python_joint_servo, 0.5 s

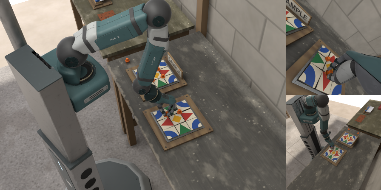R joints 37 62 137 -53 -9, 337 -194 74, -9 -5 -99, 87 -49 -6, 3, tips 14 37 124, 25 57 127, 6 51 124. Torso joints 846. Base. Camera -341 -928 1340, 40 53 -75, 74 -67 -7
arm.servo_j([0.640, 1.082, 2.391, -0.927, -0.155])
arm.gripper.move(0.003)
arm.move_thumb(0.014, 0.037, 0.124)
arm.move_index(0.025, 0.057, 0.127)
arm.move_middle(0.006, 0.051, 0.124)
torso.move(0.846)
base.move(0.000, 0.000, 0.000)

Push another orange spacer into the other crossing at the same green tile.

arm.servo_j([0.610, 1.282, 2.382, -1.366, -0.167])
arm.gripper.move(0.000)
arm.move_thumb(0.016, 0.045, 0.121)
arm.move_index(0.023, 0.049, 0.124)
arm.move_middle(0.006, 0.050, 0.123)
